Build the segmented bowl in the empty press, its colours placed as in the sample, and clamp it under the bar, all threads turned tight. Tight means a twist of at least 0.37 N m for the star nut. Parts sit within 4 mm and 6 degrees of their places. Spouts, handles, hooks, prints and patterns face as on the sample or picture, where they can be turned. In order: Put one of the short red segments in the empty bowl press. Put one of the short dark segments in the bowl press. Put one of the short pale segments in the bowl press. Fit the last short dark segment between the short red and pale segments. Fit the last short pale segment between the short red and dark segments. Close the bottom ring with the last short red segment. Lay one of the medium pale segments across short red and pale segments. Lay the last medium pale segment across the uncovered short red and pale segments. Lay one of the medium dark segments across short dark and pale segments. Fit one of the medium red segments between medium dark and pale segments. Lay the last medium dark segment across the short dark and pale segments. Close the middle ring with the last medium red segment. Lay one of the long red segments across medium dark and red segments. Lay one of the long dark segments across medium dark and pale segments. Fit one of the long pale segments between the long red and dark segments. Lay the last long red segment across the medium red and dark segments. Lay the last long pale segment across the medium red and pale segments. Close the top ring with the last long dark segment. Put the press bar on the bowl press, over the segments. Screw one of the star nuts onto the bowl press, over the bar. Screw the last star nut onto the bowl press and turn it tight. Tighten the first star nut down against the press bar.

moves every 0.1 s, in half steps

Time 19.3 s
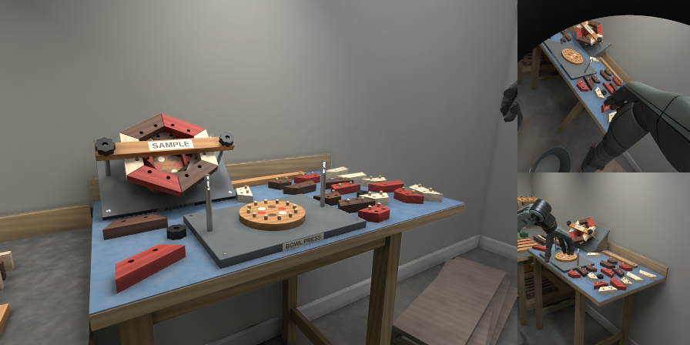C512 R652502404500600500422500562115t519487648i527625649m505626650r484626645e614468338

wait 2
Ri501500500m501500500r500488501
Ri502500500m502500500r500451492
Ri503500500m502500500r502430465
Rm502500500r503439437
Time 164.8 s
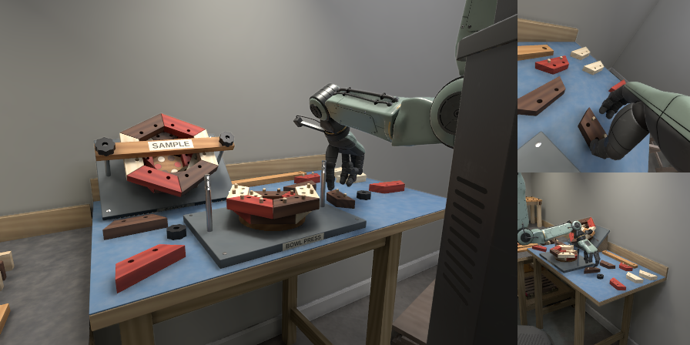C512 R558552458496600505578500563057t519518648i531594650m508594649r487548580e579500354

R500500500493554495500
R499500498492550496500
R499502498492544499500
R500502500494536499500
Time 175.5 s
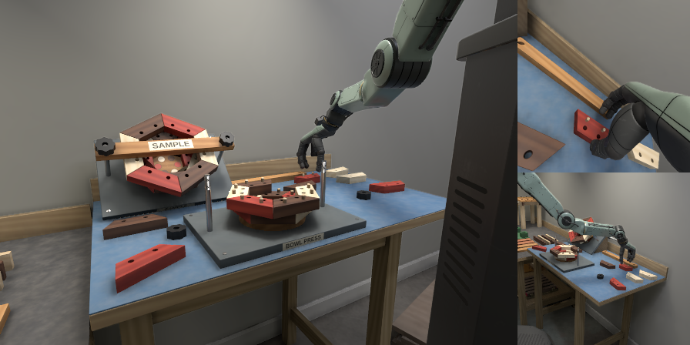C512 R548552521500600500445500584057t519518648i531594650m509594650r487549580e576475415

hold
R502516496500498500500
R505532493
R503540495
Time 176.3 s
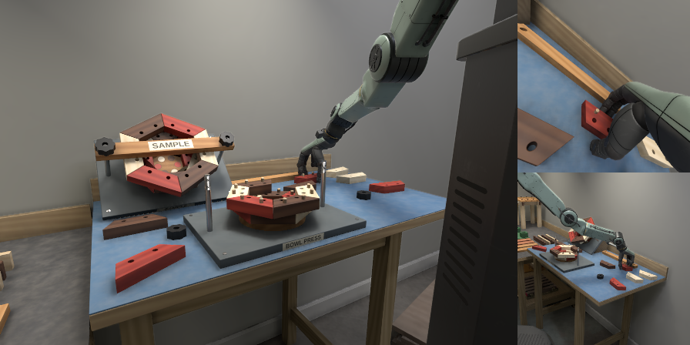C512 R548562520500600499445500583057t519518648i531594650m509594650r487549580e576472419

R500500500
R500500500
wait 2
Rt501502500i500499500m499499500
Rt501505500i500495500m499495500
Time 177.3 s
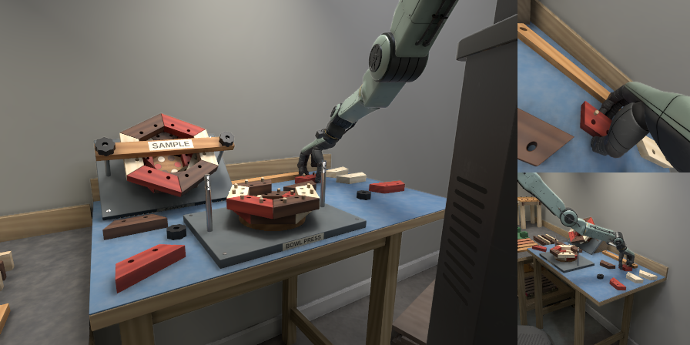C512 R548562520500600500445500583045t520524648i531588650m508587650r487549580e576472419

Rt500503500i500496500m500495500
Rt500499500i500496500m501500500
Rt499500500i500501500m501500500
Rt501516497i499494499m500493498r500500498
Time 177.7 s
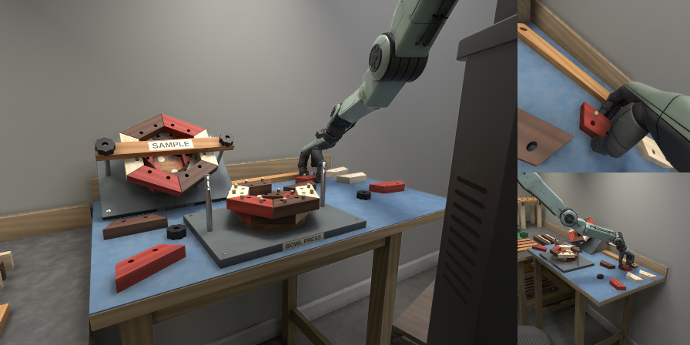C512 R548562520500600500445500583044t519523649i531586650m509586650r487549580e576472419

Rt503532492i499487497m499485495r500500496
Rt504541487i498480495m499480493
R499498498t504538487r500500496
R497484493500502500500t504539486i498478494m499478492r500500497
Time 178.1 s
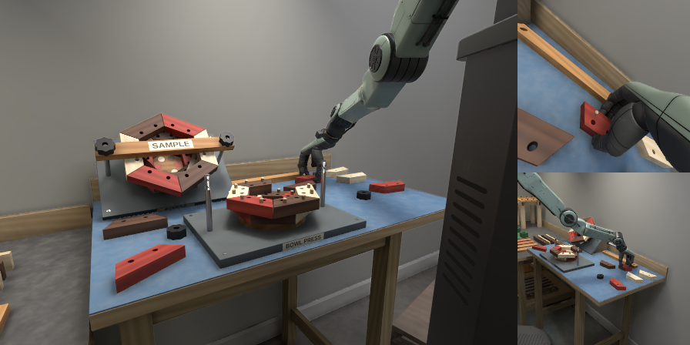C512 R548562520500600500445500583038t520527648i530585650m509584650r487549575e576472418

R495470484500506500500r500500497
R494464477500508500500r500500497
R489466468500512500500
R484470459500516500500r500501497
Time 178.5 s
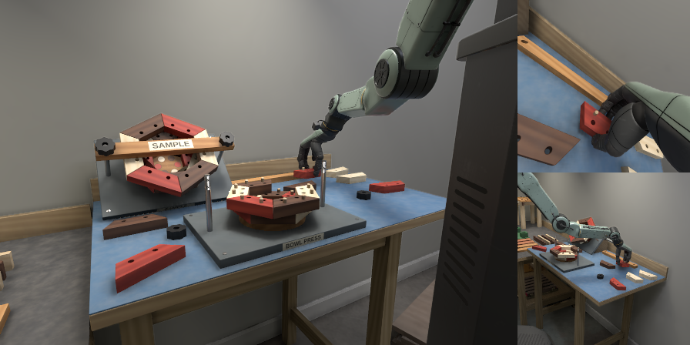C512 R546554514500600500452500588038t520527648i531584650m509584650r487549572e575481407

R482474453500518500500
R481474448499520498500t503540486r500501497
R480474437499524498500
R476472426500526500500r500501498
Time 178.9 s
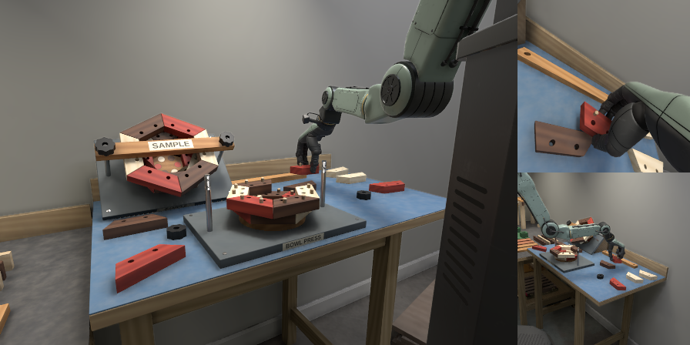C512 R542548501500600500468500595038t519527648i531584650m509584650r487550568e574490392

R470472416498530501500
R467470408497534500500
R467472406499536498500
R466472404499536498500
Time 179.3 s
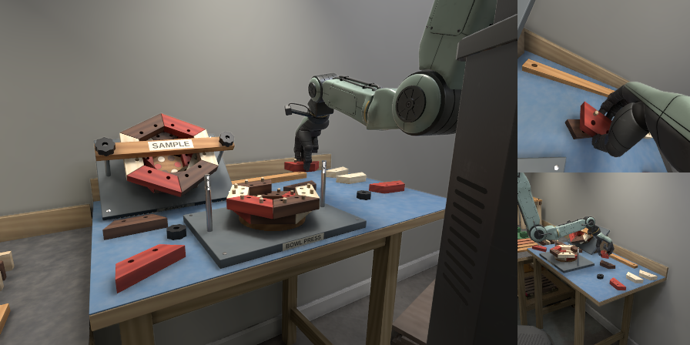C512 R535542480500600501493499600038t519527648i531584650m509584650r487551568e573497373

R466476401497538500500
R465478402497538500500
R465482402497536500500
R465486402497536500500
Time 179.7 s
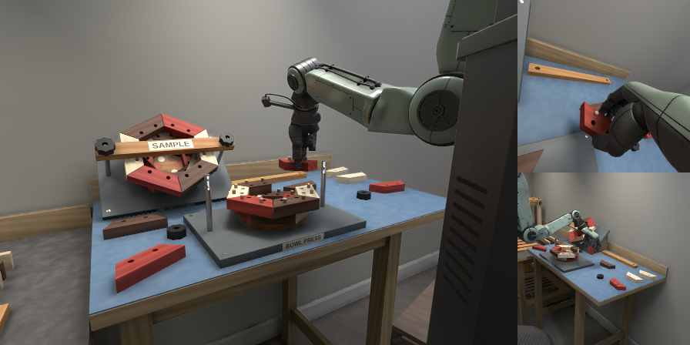C512 R528536458500600501523499597038t519527648i531584650m509584650r487551568e574499360

R466494407497534500500
R468498413497532500500
R474506426497528500500
R479512442497522500500
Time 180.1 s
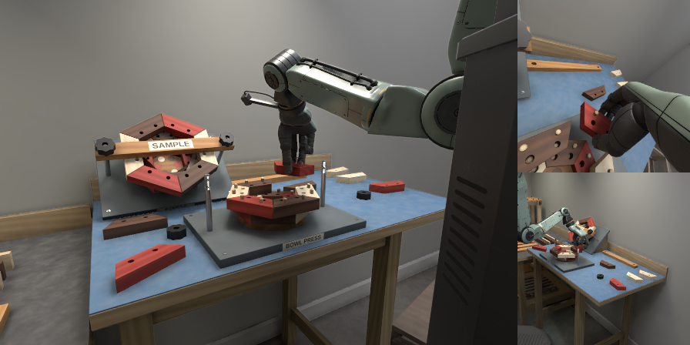C512 R522536441499600501545499589038t519527648i531584650m509584650r487551568e574500355

R484518459496514498500
R489518473496510498500
R494512487
hold
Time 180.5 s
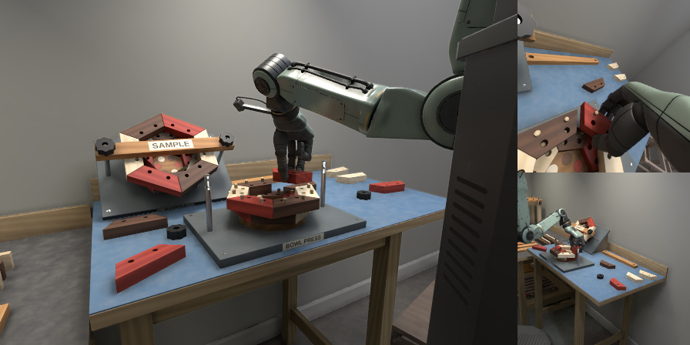C512 R520539435500600500551500586038t519527648i531584650m509584650r487551568e574500354

hold
hold
hold
R499506498501498502500
R496512495501496502500t505540486r499501500
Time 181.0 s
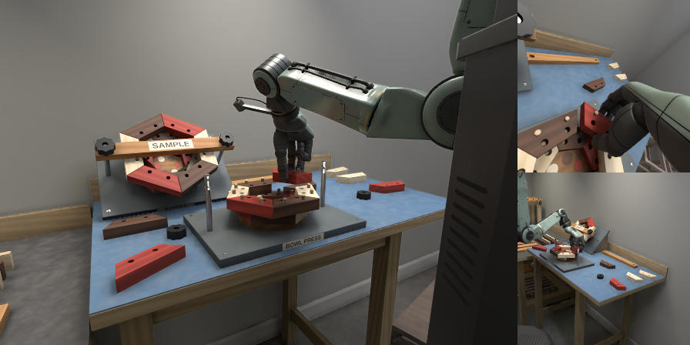C512 R520540435500600500550500587038t519527648i531584650m509584650r487551568e574500354

R496516495
R497516497
R499514498501500502500
R499510498
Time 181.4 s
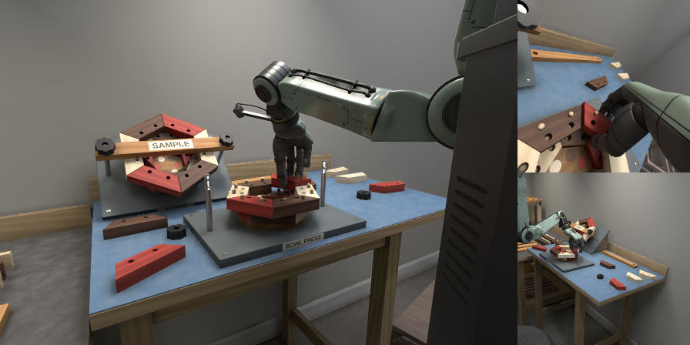C512 R519543435499600500549500587038t520527648i531584650m509584650r486552568e575500353

R499508498
R500510500
R500512500
R499516498
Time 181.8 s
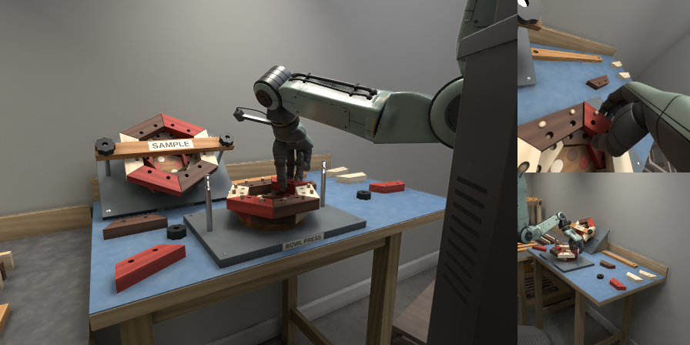C512 R519546435499600501549500587038t520527648i531584650m509584650r486552568e576500353

R499516498
R497516497
hold
hold
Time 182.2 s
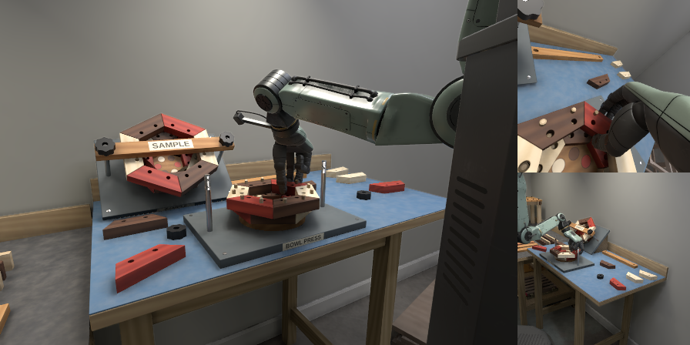C512 R519547434499600501549500587038t519527648i531584650m509584650r486552568e576500353

hold
R499510498t502521495i499489498m499489497
R500506497t501500500i500500501m500499500
Rt500499500i500501500m500501500
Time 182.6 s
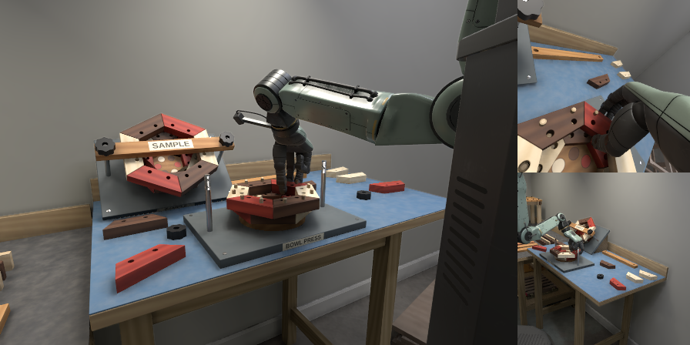C512 R519547434499600501549500587041t520526648i531586651m509586650r486552568e576500353

R499504498
R499500498t500499500i500500499
R499496498i500500499m500500499
Rt500495500i500504500m500504500r500500501
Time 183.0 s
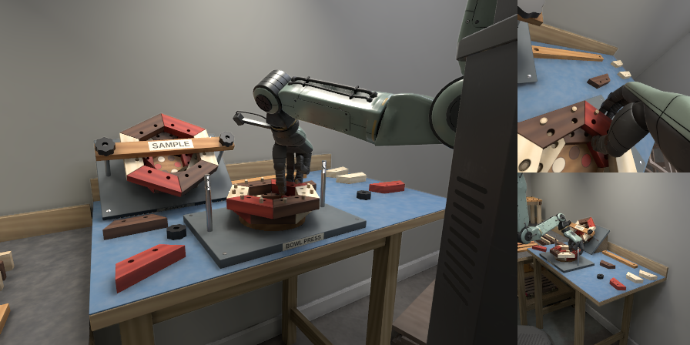C512 R519547434499600501549500587044t520525648i531588650m509587650r486552568e576500353

R499490498t500493500i500509500m500508500r500498505
R496470498500498500500i499510500m499509500r501497508
R489452496500494500500i500504500m499504500r501497508
R473456483500486500500t500499500i500499500r501499506
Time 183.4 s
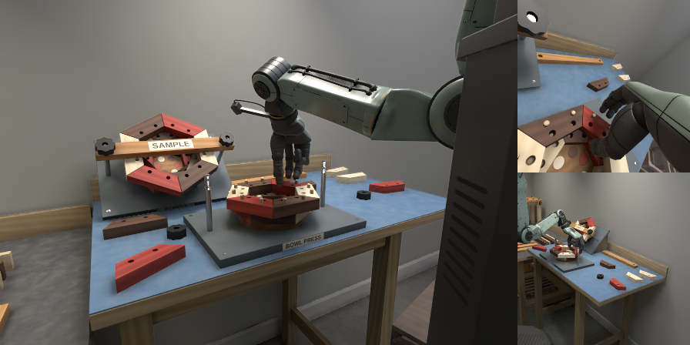C512 R517540433499600501546500589059t519518648i531596650m508595650r487548576e575500353

R453468471500476500500r500500504
R433484459499466498500r500500503
R417494449499458498500
R414500441500454500500
